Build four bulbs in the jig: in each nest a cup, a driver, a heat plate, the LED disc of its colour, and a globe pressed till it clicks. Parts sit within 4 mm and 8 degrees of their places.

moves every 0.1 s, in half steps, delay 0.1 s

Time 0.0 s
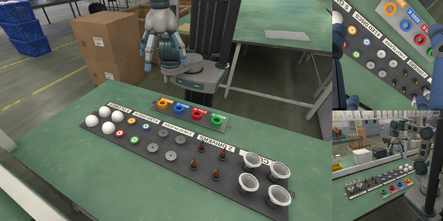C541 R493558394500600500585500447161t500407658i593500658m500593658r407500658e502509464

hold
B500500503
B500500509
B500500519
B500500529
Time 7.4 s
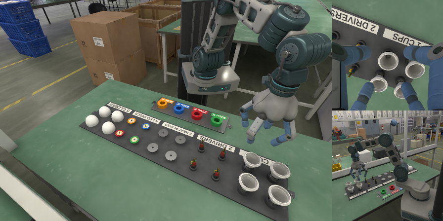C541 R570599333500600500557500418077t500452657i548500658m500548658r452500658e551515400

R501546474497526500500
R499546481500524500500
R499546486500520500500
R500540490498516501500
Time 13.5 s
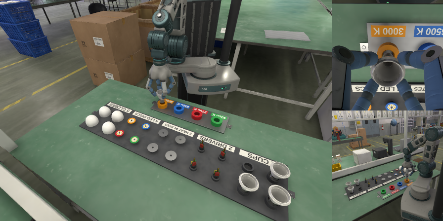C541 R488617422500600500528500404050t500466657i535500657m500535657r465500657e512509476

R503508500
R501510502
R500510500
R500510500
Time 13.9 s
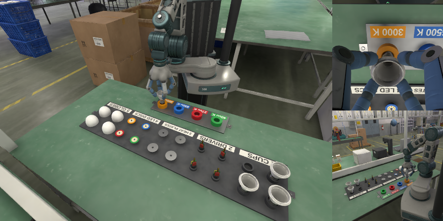C541 R489618423500600500528500404050t500466657i535500657m500535657r465500657e511509475

R501512502
R501512502
R500510500
R500510500
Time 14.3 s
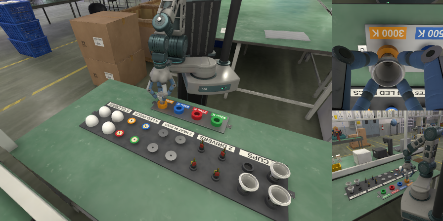C541 R489621423500600500528500404050t500466657i535500657m500535657r465500657e510509473

R500510500
R500510500
R500510500e489502498
Re490502500
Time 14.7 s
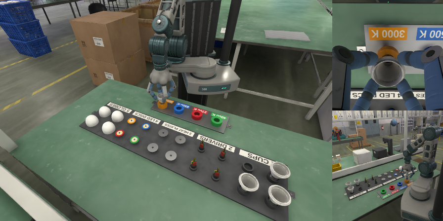C541 R489623423500600500528500404050t500466657i535500657m500535657r465500657e509509471

hold
hold
hold
R500500500t500506498i489500496m500489496r511500496
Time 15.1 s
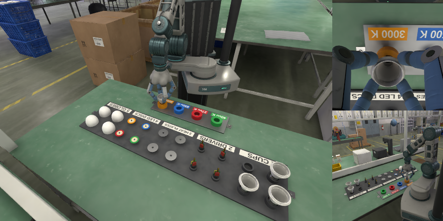C541 R489624423500600500528500404050t500466657i535500657m500535657r465500657e508509471

Rt500502500i496500499m500496499r504500499
Rt500499500i501500500m500501500r499500500
Rt500497500i503500500m500503500r497500500
R500494500t500495500i505500500m500505500r495500500
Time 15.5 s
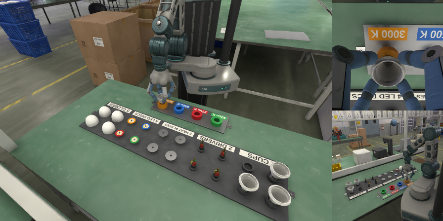C541 R489624423500600500528500404054t500464657i536500657m500537657r464500657e508509471

R500486500t500487500i513500500m500512500r487500500
R502476499t500489500i510500500m500510500r489500500
R504468495r493500500
R516460474
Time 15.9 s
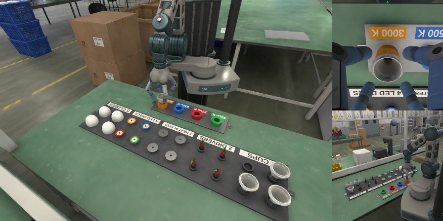C541 R489619422500600500528500404077t500452657i548500657m500548657r452500657e509509475

R528458450
R542466428
R550476415
R555482409
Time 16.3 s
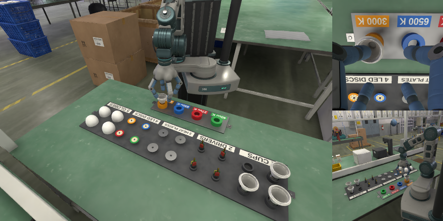C541 R497611409500600500528500404078t500451657i548500657m500548657r452500657e509509469

R557486407e496506429
R557490407e501510426
R555492409e505512422
R555494406e509512420
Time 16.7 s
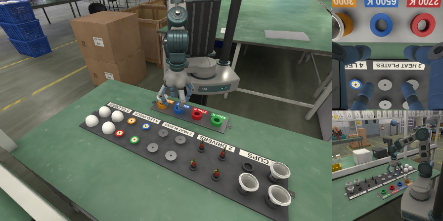C541 R508609391499600501528501404078t500451657i548500657m500548657r452500657e509510457

R554496407e514514421
R555496409
R555498406
R555498406
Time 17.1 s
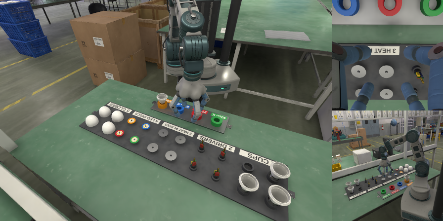C541 R520608371500600501528501404078t500451657i548500657m500548657r452500657e512513439

R555498409
R555498409
R554500407497500500500
R555502406
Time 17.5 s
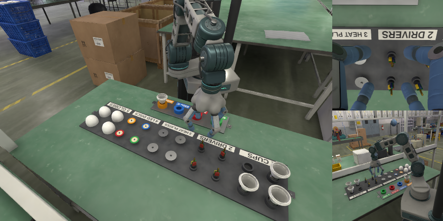C541 R531608351500600501528501404078t500451657i548500657m500548657r452500657e518518420

R555502409e534542421
R557504407e539542420
R555506409e544542417
R555510406e546546417
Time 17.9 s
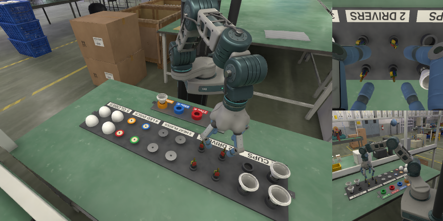C541 R545608329500600501528501404078t500451657i548500657m500548657r452500657e528528397

R555512409
R551520414
R549528421
R533534444
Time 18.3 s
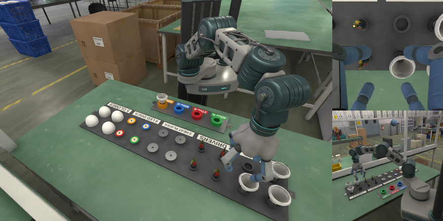C541 R556613311500600501528501404078t500451657i548500657m500548657r452500657e539539380

R517534468
R505520486
R502508496
R500500500
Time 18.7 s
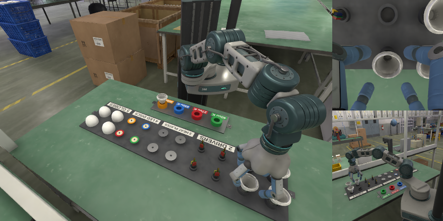C541 R558617306500600500528500404078t500451657i548500657m500548657r452500657e542544376

hold
hold
hold
R500514500t500504500i495500500m500495500r505500500
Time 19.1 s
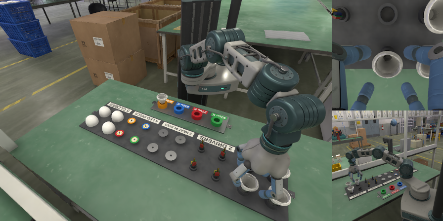C541 R558617306500600500528500404078t500451657i548500657m500548657r452500657e542543376

R497526500
R497530500t500504500m500495500
R497524500t500504500i495500500m500495500r504500500
Rt500504500i495500500m500495500r504500500
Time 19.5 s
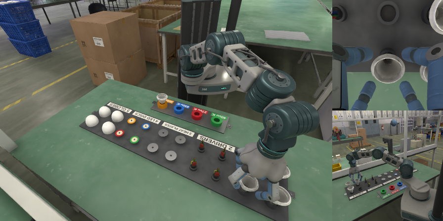C541 R558622306500600500528500404069t500456657i544500657m500544657r456500657e541545376

R500504500t500504500m500495500r504500500
Rt500504500i496500500m500495500r504500500
Rt500504500i496500500m500495500r504500500
Rt500504500i496500500m500495500r504500500
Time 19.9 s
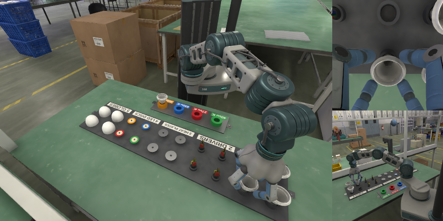C541 R558623306500600500528500404057t500461657i538500657m500537657r462500657e541545375

Rt500504500i496500500m500495500r504500500
Rt500499500i501500500m500501500r501500500
Rt500503499i495500498m500494498r505500498
Rt500507498i488500496m500488496r511500496
Rt500510497i484500495m500484494r515500495
hold
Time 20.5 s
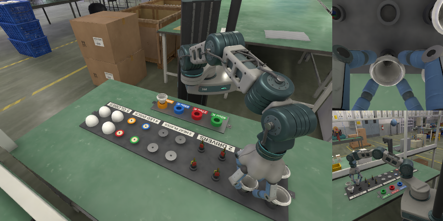C541 R558623306500600500528500404053t500463657i536500657m500535657r464500657e541545375

hold
R500484500
R500466503
R497444507
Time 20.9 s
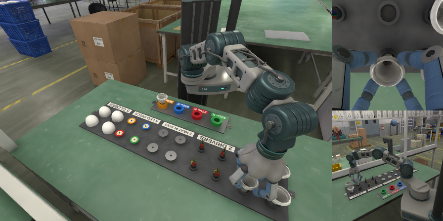C541 R558621306500600500528500404051t500464657i535500657m500534657r465500657e541545376

R493434517e490476520
R480438541
R468450568
R460464588
